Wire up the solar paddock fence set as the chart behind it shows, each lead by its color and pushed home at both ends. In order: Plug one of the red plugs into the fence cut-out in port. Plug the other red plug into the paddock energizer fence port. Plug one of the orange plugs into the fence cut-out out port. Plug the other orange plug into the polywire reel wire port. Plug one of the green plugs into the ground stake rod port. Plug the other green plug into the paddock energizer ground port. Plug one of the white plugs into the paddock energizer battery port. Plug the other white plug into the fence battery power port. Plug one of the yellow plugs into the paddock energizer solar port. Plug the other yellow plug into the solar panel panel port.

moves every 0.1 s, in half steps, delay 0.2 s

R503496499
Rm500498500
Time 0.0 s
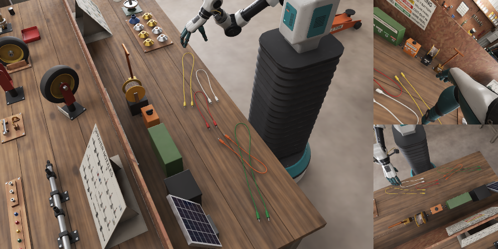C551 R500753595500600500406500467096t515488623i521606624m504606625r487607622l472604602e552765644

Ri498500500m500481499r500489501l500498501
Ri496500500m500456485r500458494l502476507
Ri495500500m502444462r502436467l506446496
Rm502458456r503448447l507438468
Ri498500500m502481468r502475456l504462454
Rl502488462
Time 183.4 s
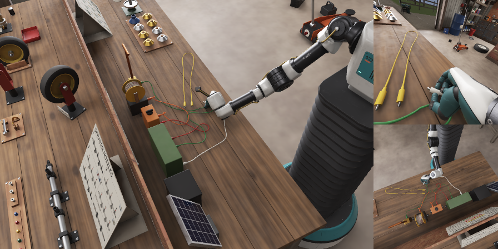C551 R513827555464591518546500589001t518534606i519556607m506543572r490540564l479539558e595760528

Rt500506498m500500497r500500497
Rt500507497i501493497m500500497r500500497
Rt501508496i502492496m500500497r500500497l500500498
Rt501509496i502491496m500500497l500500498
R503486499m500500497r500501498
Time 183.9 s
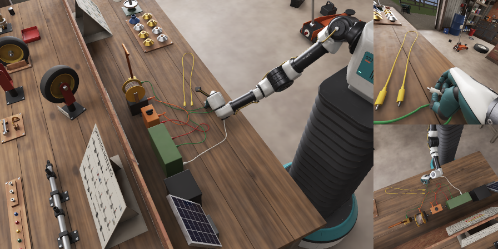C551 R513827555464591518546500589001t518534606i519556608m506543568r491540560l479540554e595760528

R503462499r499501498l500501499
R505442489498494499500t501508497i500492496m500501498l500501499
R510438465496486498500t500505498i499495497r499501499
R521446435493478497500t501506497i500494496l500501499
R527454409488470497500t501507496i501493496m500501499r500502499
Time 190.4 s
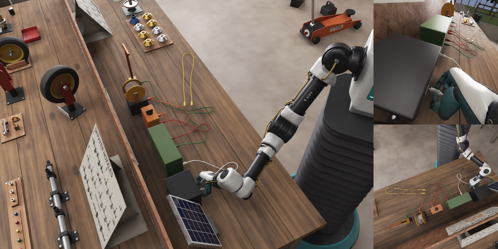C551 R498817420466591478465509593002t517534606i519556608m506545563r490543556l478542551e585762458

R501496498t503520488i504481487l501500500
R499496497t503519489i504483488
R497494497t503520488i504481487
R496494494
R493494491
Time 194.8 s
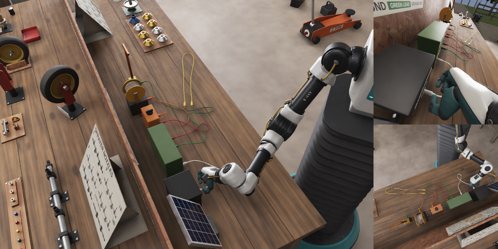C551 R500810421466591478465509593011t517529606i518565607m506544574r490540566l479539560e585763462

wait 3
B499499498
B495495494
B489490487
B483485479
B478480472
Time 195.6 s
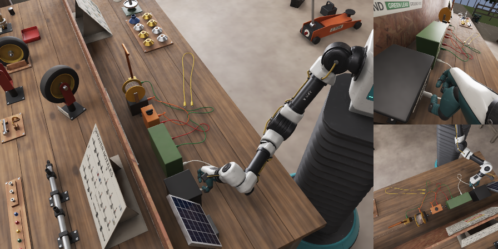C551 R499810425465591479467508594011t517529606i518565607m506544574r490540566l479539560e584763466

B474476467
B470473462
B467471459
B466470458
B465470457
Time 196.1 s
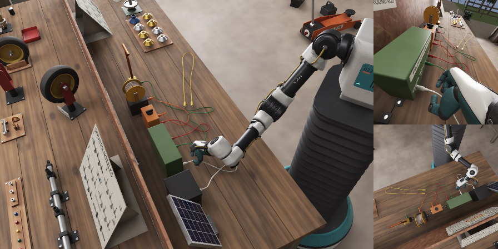C551 R490810466463591483478509597011t517529606i518565607m506544574r490540566l479539560e581763494

B466470457
B468472460
B472475464
B476478470
B481482476
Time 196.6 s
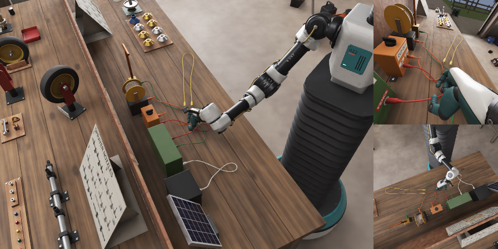C551 R487810514461591489493509599011t517529606i518565607m506544574r490540566l479539560e581763528

B486487483
B492493490
hold
hold
hold
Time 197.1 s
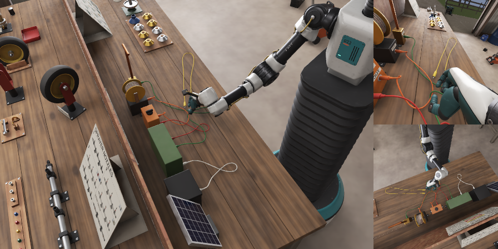C551 R488809532460591491498509600011t517529606i518565607m506544574r490540566l479539560e582763541

hold
hold
hold
hold
hold
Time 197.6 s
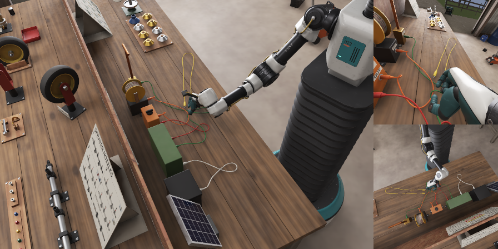C551 R488810531460591491498509600011t517529606i518565607m506544574r490540566l479539560e582763541

hold
R502498510500488500500
R504498521502474501500
R504500536502458501500
R506500542502450501500
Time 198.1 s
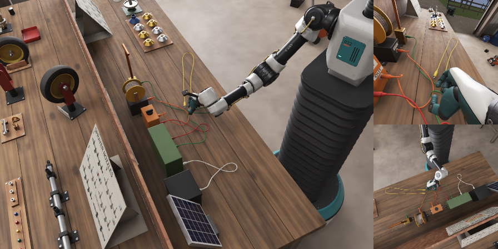C551 R488810532461591489490508599011t517529606i518565607m506544574r490540566l479539560e584764545

R507500546504444502500
R506500544503444503500
R506500544503444503500
R505502541501444503500
R505502541501444503500
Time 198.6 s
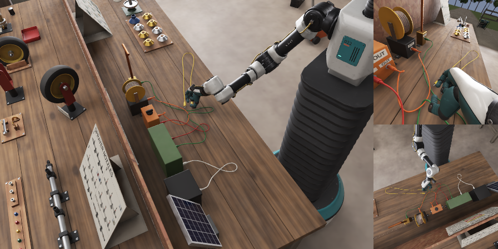C551 R489811543468591475448506585011t517529606i518565607m506544574r490540566l479539560e590764571

R505502541501444503500
R505502541501446503500
R505504541501446503500
R503504540501444503500
R503506540501446503500
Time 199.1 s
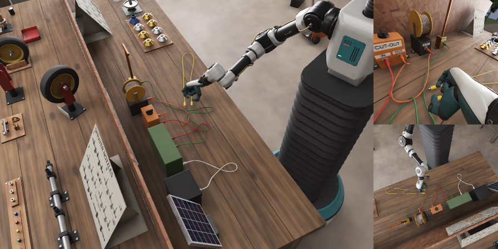C551 R491812553482591464414503552011t517529606i518565607m506544574r490540566l479539560e591751595

R502504538501450503500
R503506534499456502500
R502504527499464502500
R502504520499470502500
R502504516501476503500
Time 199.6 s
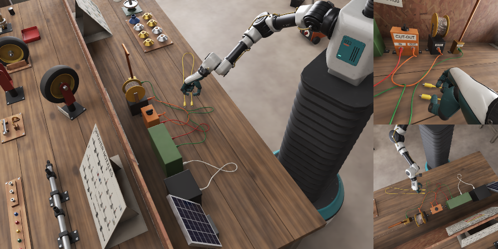C551 R492815561496591459401502513011t517529606i518565607m506544574r490540566l479539560e588738605

R504504512501478503500
R502504510502484501500
R502504505500490500500
hold
R504498500500498500500
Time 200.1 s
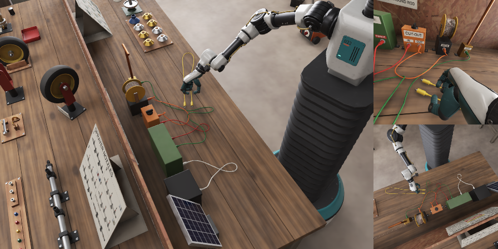C551 R492817565501591459400500497011t517529606i518565607m506544574r490540566l479539560e585735605

R504496495
hold
hold
hold
R508518475500504500500
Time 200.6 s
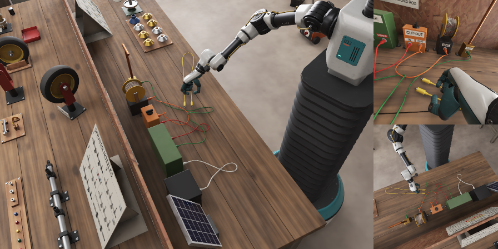C551 R492817565502591459400500496011t517529606i518565607m506544574r490540566l479539560e585735605

R513536453500506500500
R513544447500506500500
R506532459
R504524476
R502516486
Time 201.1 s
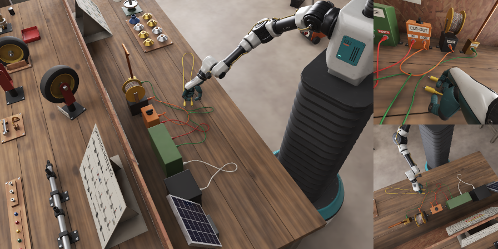C551 R493825557501591459400500499011t517529606i518565607m506544574r490540566l479539560e589747598

R502508494
hold
hold
Rt500504501i501496501
hold
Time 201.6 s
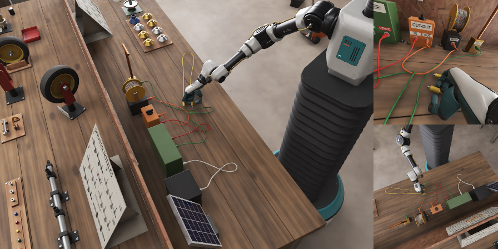C551 R493827555500591459400500499010t518529606i518565607m506544574r490540566l479539560e589750595

Ri501495500
R503500497t499503500i500495500
Ri500495500
Ri500495500
Rt500499499i500498499
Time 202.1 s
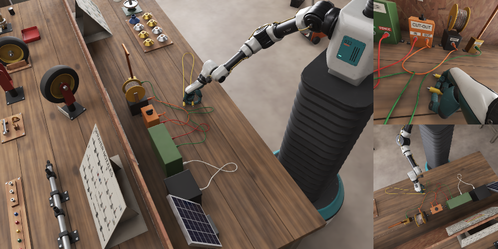C551 R493827555500591459400500499003t518533606i518559608m506544574r490540566l479539560e589750595

Rt501503498i501496497m500500498r500500498l500500498
Rt501507496i501494495m500500497r500500497l500500497
Rm500500497l501500497
Rt500508497i501493497m500500497r500500497l501500497
Rt500506498i501494498m500500497r500500497
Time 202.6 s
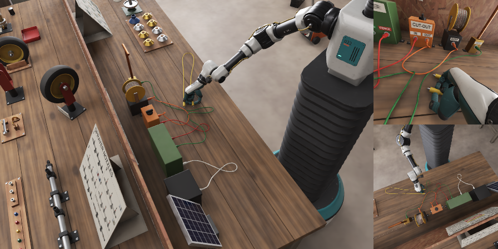C551 R493827555500591459400500499001t518534605i519557606m506544571r491540564l479539557e589750595

Rt500503500i501496500m500500497l500500498
Rt500504499i501495499m500500497r499500497l500500498
Rt500505498i501494498m500500497l500500498
Rt500506497i501493497m500500497r500500497l500501498
R503486499t500507496i501492496m500500497l500501498
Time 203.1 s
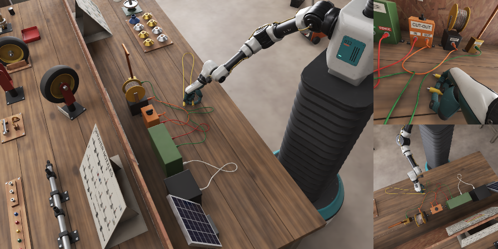C551 R493827555500591459400500499001t518534606i519557608m507544567r490540560l479539554e589750595

R503462499m500500497r500501498
R502446494500502500500t500507497m500501498l500501499
R507450488500508500500t500504499i501495498l500501499
R512464481501514498500t500503499i501496498r500502499
R516472472501522498500l500501500
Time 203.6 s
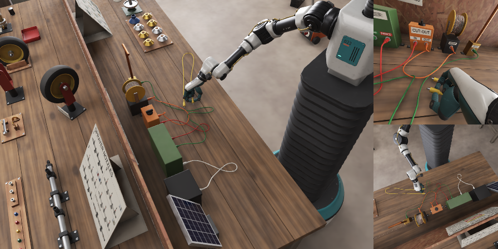C551 R493820555500591459400500501001t518534606i518557608m507545563r490541557l478541552e589745600

R518476462501530498500m500500501
R523480451501540498500t501504498i501495498
R524480443502548496500t501505498i501494497
R526482437502554496500t501506497m500500499
R528484434502556496500t501507497i501493496
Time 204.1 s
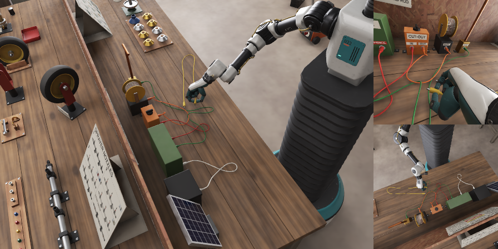C551 R498815546490592462404502529002t518534606i519557608m507545564r490542556l478542551e594750598

R529486430502558496500t501508497i501492496
R530488428500558496500t501509496i502491495l500500499
R530492428500560494500i502491495r499501499
R530494428500560494500
R530494428500558494500
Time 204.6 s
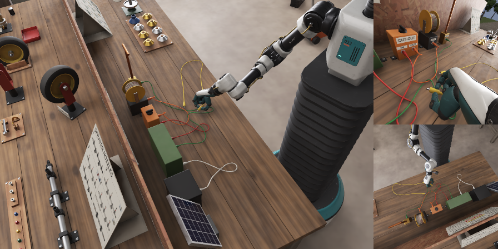C551 R504811530476592470430505571001t518534606i520557608m507545563r490543556l478542551e601769571

R530496428500558496500
R528496427500560496500
R527496435498554495500
R523496445497544497500
R516498466499528497500t501507497i500493496
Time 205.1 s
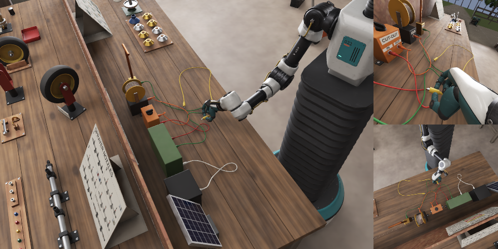C551 R510811513468593483473508596001t518534606i520556608m507545563r490543556l478542551e601772538

Rt501504498i500495497
R503496497i500496498l501500501
R502496501500500500500m500500501r500500501
hold
Rr500499501 B501500501
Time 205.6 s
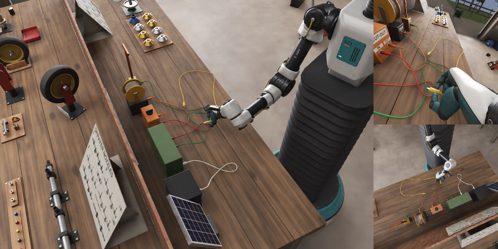C551 R512811509467594487485508599002t518534606i518557608m507545563r490543556l478542551e600771531

B506497507
B517492518
B528487529
B536484538
B539482541
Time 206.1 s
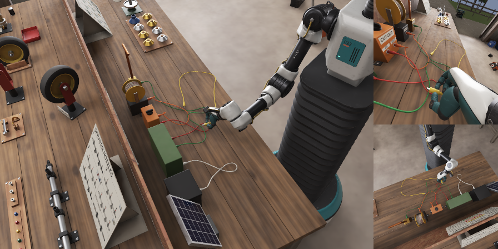C551 R508810500467593485481509598002t518534606i518557608m507545564r490542557l478542551e593771526

B538483540
B532486533
B521491522
hold
Rt500503499m500500501
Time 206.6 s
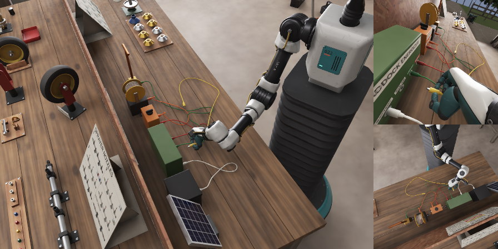C551 R491811473470594482469508595002t518534606i518557608m507545564r490542557l478542551e575771511

hold
hold
hold
hold
hold
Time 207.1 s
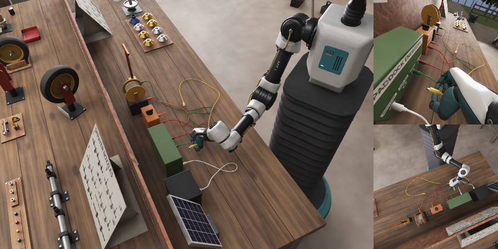C551 R492810473470593482469509595002t518534606i518557608m507545564r490542557l478542551e575771510

hold
hold
hold
hold
hold
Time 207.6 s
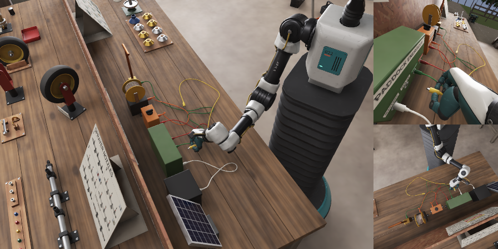C551 R492811473470594482469508595002t518534606i518557608m507545564r490542557l478542551e575771510

R489522495
R480542492
R483538493
Rt500505498i501494497m500500499
Ri501494496
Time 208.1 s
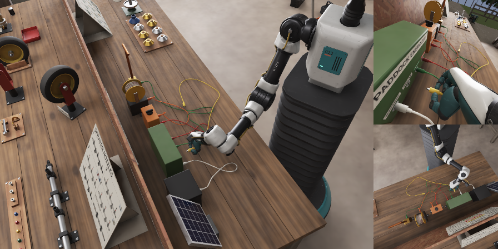C551 R489817472470594482469508595002t518534606i518557608m507545564r490542557l478542551e573770508

Rt500504498i501495497
hold
hold
Rm500500501
hold
hold
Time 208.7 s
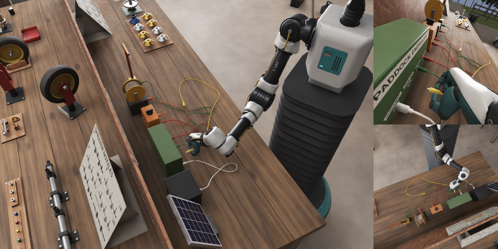C551 R489817472470594482469508595002t518534606i518557608m507545564r490542557l478542551e573770509

R491498496498498504500
R480498490497496507500
R471496486496496509500
R471496486496496509500
R472496488
R475496487
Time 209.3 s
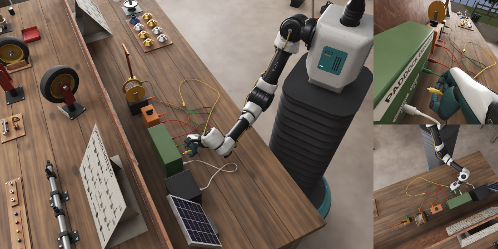C551 R484817470466591479466509594002t518534606i518557608m507545564r490542557l478542551e571768507

R479496489
R484496491
R490496494
R492496494
R494496498
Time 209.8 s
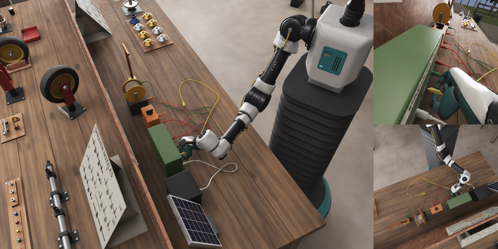C551 R478817467465591478465509593002t518534606i518557608m507545564r490542557l478542551e567766504

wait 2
Rt501505498i501494497m500500499
Rt501506497i501493496r500501499
Rt502507497i502492496
Rt502508497i502491495m500500499
Rt502513494i503487492
